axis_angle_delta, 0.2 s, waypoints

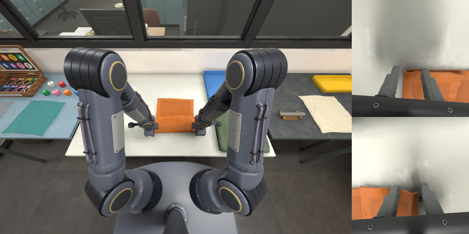R 387 -132 810, 20 1 -98, -98 -2 -20, 36. L 382 142 812, 20 1 -98, 98 2 20, 36. Base. Head 0 58. Camera 41 0 1514, 53 0 -85, 0 -100 0

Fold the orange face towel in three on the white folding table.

right position: 0.6 -1.2 1.2; rotation: -0.19 0.98 0.00 2.6; gripper: 3.9
left position: 0.5 1.2 1.2; rotation: 0.00 1.00 0.00 2.6; gripper: 3.9
base: 0.0 0.0 0.0
head: -0.1 0.0
